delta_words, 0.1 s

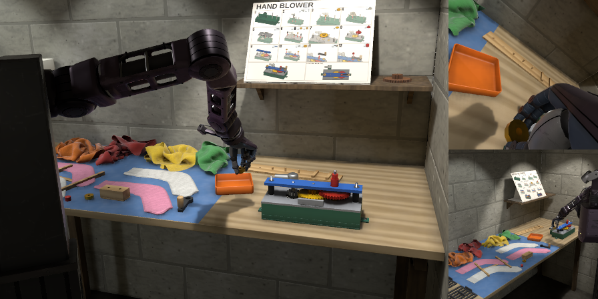R 32 447 1266, 0 100 0, 60 0 80, 21, tips 14 22 104, 20 56 105, 6 55 105, -9 36 47, -18 35 43. Base. Camera 579, -1 29 96, 100 4 0

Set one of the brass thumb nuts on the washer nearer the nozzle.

R right 51 up 2 near 11 cw 4 close 15t503526490i498486495m499489495r500499500l500500500 B500500500
